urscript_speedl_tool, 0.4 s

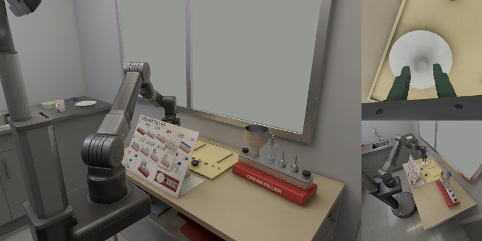R -72 592 1456, 1 100 0, 97 -1 -23, 34. Base. Camera 665, -1 32 95, 100 2 0

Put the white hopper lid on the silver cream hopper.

speedl(in_tool([0.000, -0.005, 0.059, 0.00, 0.00, 0.00]), a=5)
rq_move(176)
set_base([0.000, 0.000, 0.000])
